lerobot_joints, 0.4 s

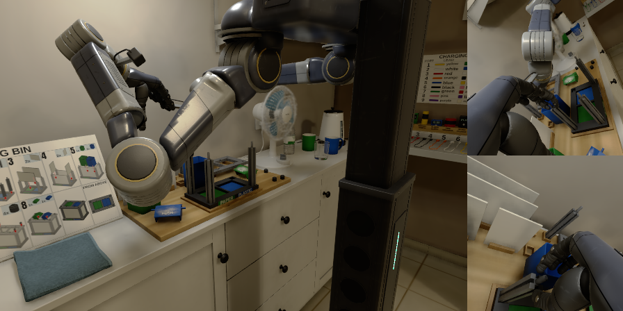R joints -9 85 -97 82 49 -95 111, 473 100 200, 3 2 -100, 95 -31 2, 30, tips 13 27 124, 22 64 127, 4 79 125, -12 80 121, -28 82 109. L joints 85 60 -48 106 117 -103 -46, 341 286 354, 10 -30 -95, -29 90 -31, 96, tips 15 12 123, 21 -106 124, 4 -106 125, -13 -107 122, -28 -104 102. Torso joints 666. Base. Camera -317 658 449, 69 -67 -27, -70 -71 -2
{"right_j1.pos": -9.0, "right_j2.pos": 84.8, "right_j3.pos": -96.7, "right_j4.pos": 81.9, "right_j5.pos": 49.0, "right_j6.pos": -94.6, "right_j7.pos": 111.2, "right_grip.pos": 31, "right_thumb_x.pos": 12.8, "right_thumb_y.pos": 27.1, "right_thumb_z.pos": 124.5, "right_index_x.pos": 21.9, "right_index_y.pos": 64.3, "right_index_z.pos": 126.5, "right_middle_x.pos": 4.0, "right_middle_y.pos": 79.3, "right_middle_z.pos": 125.4, "right_ring_x.pos": -12.5, "right_ring_y.pos": 79.6, "right_ring_z.pos": 121.3, "right_little_x.pos": -27.6, "right_little_y.pos": 82.2, "right_little_z.pos": 109.3, "left_j1.pos": 85.0, "left_j2.pos": 59.6, "left_j3.pos": -48.4, "left_j4.pos": 105.8, "left_j5.pos": 117.0, "left_j6.pos": -103.2, "left_j7.pos": -45.9, "left_grip.pos": 100, "left_thumb_x.pos": 15.0, "left_thumb_y.pos": 12.0, "left_thumb_z.pos": 123.1, "left_index_x.pos": 21.1, "left_index_y.pos": -105.7, "left_index_z.pos": 124.2, "left_middle_x.pos": 4.0, "left_middle_y.pos": -106.2, "left_middle_z.pos": 125.3, "left_ring_x.pos": -12.5, "left_ring_y.pos": -106.9, "left_ring_z.pos": 121.5, "left_little_x.pos": -28.1, "left_little_y.pos": -104.4, "left_little_z.pos": 102.2, "t1.pos": 666.5, "forward.pos": 0.0, "left.pos": 0.0, "turn_left.pos": 0.0}

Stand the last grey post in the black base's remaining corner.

{"right_j1.pos": -5.0, "right_j2.pos": 93.0, "right_j3.pos": -91.9, "right_j4.pos": 80.8, "right_j5.pos": 55.6, "right_j6.pos": -95.4, "right_j7.pos": 101.6, "right_grip.pos": 48, "right_thumb_x.pos": 14.8, "right_thumb_y.pos": 18.1, "right_thumb_z.pos": 124.5, "right_index_x.pos": 20.9, "right_index_y.pos": 76.3, "right_index_z.pos": 125.5, "right_middle_x.pos": 4.0, "right_middle_y.pos": 80.1, "right_middle_z.pos": 125.4, "right_ring_x.pos": -12.5, "right_ring_y.pos": 81.0, "right_ring_z.pos": 121.4, "right_little_x.pos": -27.1, "right_little_y.pos": 83.0, "right_little_z.pos": 109.4, "left_j1.pos": 84.6, "left_j2.pos": 60.7, "left_j3.pos": -47.9, "left_j4.pos": 105.5, "left_j5.pos": 117.8, "left_j6.pos": -103.1, "left_j7.pos": -45.1, "left_grip.pos": 100, "left_thumb_x.pos": 15.0, "left_thumb_y.pos": 12.0, "left_thumb_z.pos": 123.1, "left_index_x.pos": 21.1, "left_index_y.pos": -105.6, "left_index_z.pos": 124.2, "left_middle_x.pos": 4.0, "left_middle_y.pos": -106.2, "left_middle_z.pos": 125.3, "left_ring_x.pos": -12.6, "left_ring_y.pos": -106.9, "left_ring_z.pos": 121.5, "left_little_x.pos": -28.2, "left_little_y.pos": -104.4, "left_little_z.pos": 102.2, "t1.pos": 660.3, "forward.pos": 0.1, "left.pos": -0.1, "turn_left.pos": 0.0}
